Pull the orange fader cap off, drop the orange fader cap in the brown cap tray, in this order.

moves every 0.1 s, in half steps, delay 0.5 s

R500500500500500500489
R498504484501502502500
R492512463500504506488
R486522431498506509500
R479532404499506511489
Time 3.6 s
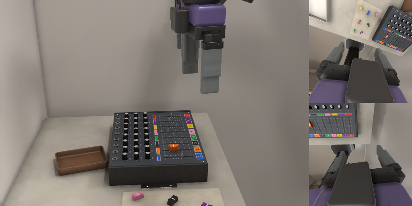C522 R522577515500600500478500598094e576473473 L518560408500600500478500598094e588482367

R476536386499506511500
R474540381499508511488
R474540381497508511500e501514448
R475540383497508511489e499514451
R475542383497506513500e496512470
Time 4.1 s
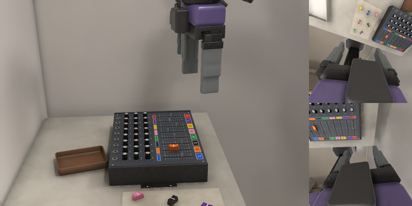C522 R520579508496600500481500598060e577473471 L518560408500600500478500598094e588482367

R474542381497506513489e493510481
R473548383497506513500e483512490
R474554389497508511497e472520487
R479564404497508511500e463526485
R482568424497508511500
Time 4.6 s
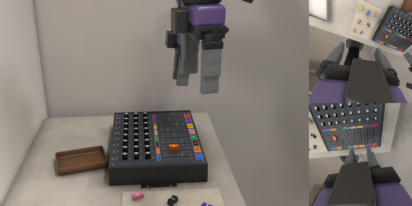C522 R515588482488599500486499599037e578476459 L518560408500600500478500598094e588483367

R489564449497506511500
R495552472497504511500
R497534488
R499520498499502504500
hold
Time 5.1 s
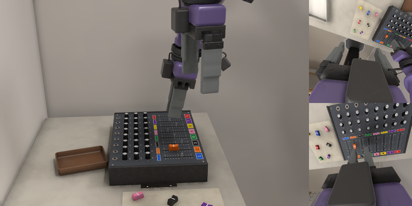C522 R509600458480598500492499600023e573480455 L518560408500600500478500598094e588483367

hold
R499500498
hold
hold
R500502500
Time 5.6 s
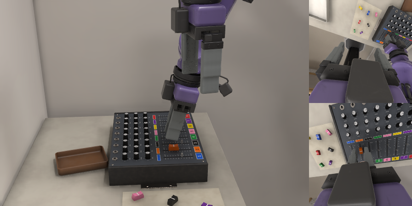C522 R508609454474597499495500600023e567485453 L518560408500600500478500598094e588483367

R500514500
R500528500
R500536500
R500534500498500501500
R500524500
R500514500
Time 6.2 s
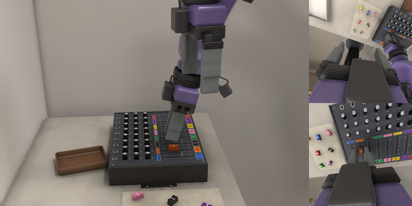C522 R508610453474597499495500600023e566485453 L518560408500600500478500598094e588483367

R500506500
hold
hold
R500500500500500500477
hold
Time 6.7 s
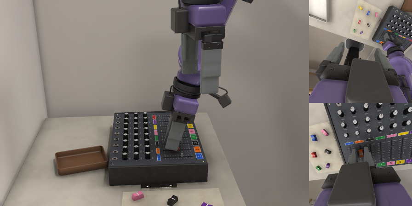C522 R508616453474597498495500600023e561488455 L518560408500600500478500598094e588483367

hold
hold
hold
R502496499
R502492499
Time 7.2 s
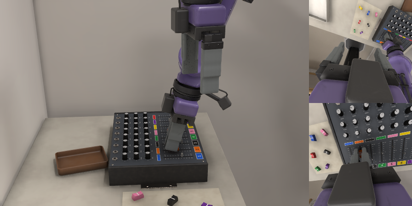C522 R508617453474597498495501600010e560489455 L518560408500600500478500598094e588483367

R502484499
R502476499
R502464499
R502460499
R502464501
R501472502
R500482500
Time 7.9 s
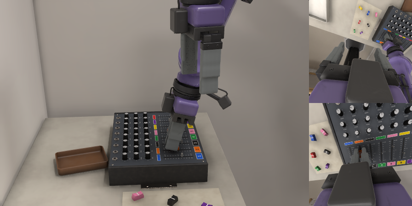C522 R508616453474597498495501600010e561488455 L518560408500600500478500598094e588483367

R500492500
hold
hold
R500500500
R496498501
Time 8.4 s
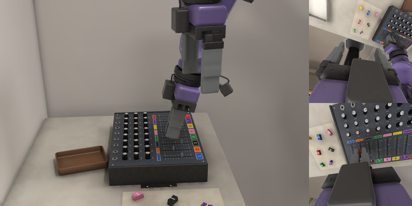C522 R508609453474597498495501600010e566484454 L518560408500600500478500598094e588483367

R480492501500494500500
R457486503500490500500
R427488505500486500500
R403492507502484499500
R389498509500484500500
R385500510500484500500e442550509
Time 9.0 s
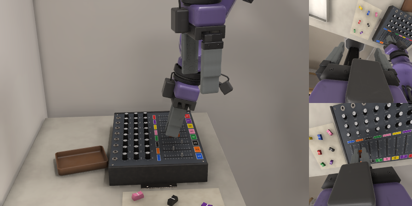C522 R508608453474597498495501600010e567484454 L518560408500600500478500598094e588483367

R385500510501486502500e442554514
R384500508501484502500e442560515
R384502508501484502500
R387510510501484502500
R393530510501486502500
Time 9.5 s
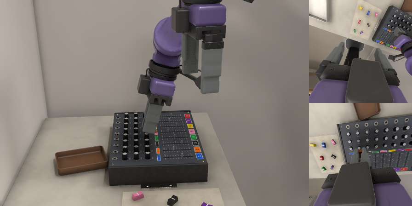C522 R492606454475597496485500599010e560488456 L519560408500600500478500598094e588482367

R407550508499486502500
R431566506499484502500
R457570503499484502500
R479560499501488502500
R493544498501492502500
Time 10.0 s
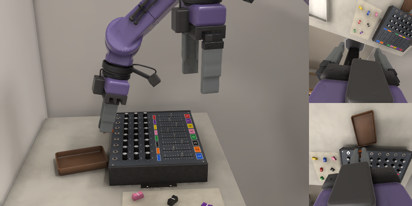C522 R467607457476597493473500596010e547502460 L519560408500600500478500598094e588482367

R499524498
hold
hold
hold
hold
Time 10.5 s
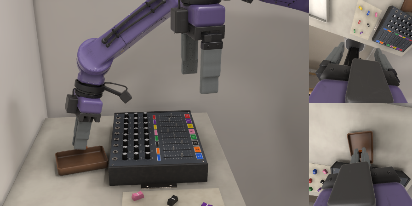C522 R453620458477597491463500593010e537522466 L518560408500600500478500598094e588483367

R499512498
R499522498
R500526500
R500520500
R500514500
R500508500500500500514
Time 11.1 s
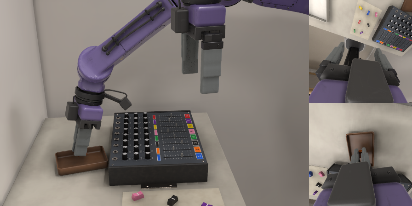C522 R453623458476597490461500592010e537524466 L518560408500600500478500598094e588483367

R500502500500500500513
hold
hold
R502498499
R502484499
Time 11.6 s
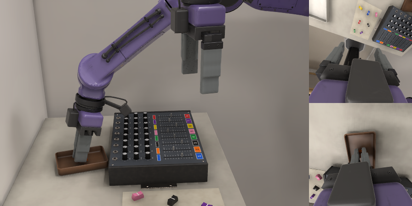C522 R453627458476597490461500592010e536528466 L518560408500600500478500598094e588483367

R502462499500500500507
R504428499
R510402497500500500509
R523390494e532406489
R537392492500500500509e541402485
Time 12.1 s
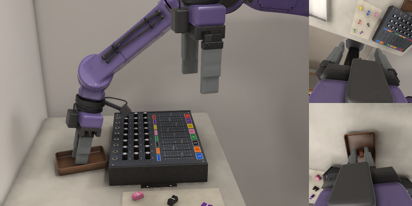C522 R453627458476597490461500592023e536528466 L518560408500600500478500598094e588483367

R544410493
R540432494
R526462495
R512484499
hold
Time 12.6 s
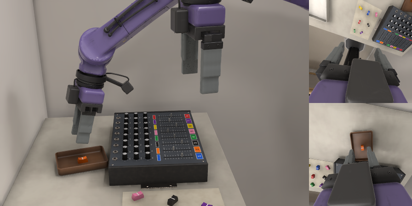C522 R455610457476597490461500592048e539515466 L518560408500600500478500598094e588483367

hold
hold
hold
hold
hold
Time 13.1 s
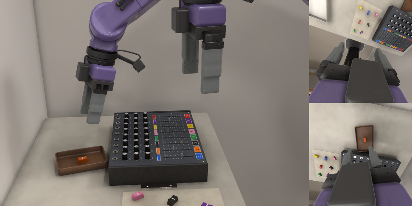C522 R461599456476597490461500592048e546502464 L519560408500600500478500598094e588482367

hold
hold
hold
hold
hold
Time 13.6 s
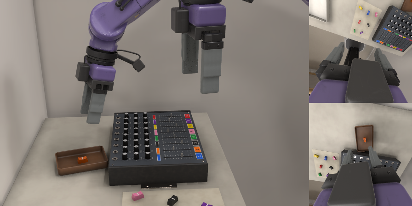C522 R461599456476597490461500592048e546502464 L518560408500600500478500598094e588482367

hold
hold
hold
hold
hold
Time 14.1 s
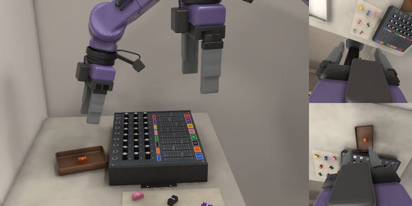C522 R461599456476597490461500592048e546502464 L518560408500600500478500598094e588482367

done
